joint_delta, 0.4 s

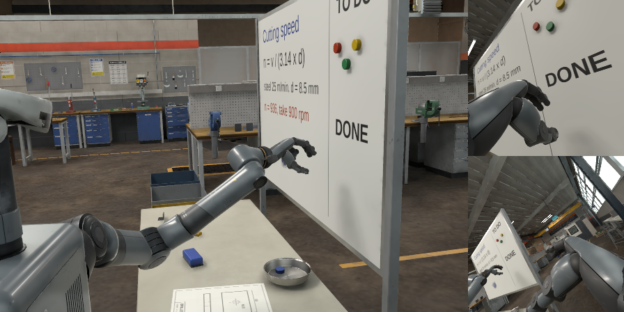R joints 6 71 -22 126 9 18 123, 498 -107 1174, -1 99 -11, 91 6 42, 96, tips 17 -13 122, 29 106 124, 6 107 125, -18 107 121. L joints 20 59 19 89 16 -42 53, 635 659 1264, 79 21 -57, -37 -58 -72, 47, tips 17 -15 123, 26 -79 125, 6 -78 125, -13 -40 67. Torso joints 663. Camera 384 -587 1523, 2 98 -18, 100 -3 -4

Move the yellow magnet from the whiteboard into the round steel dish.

R500499499499500501499500 L624483475459428550535499t500501500i500500500m500500500r500500500
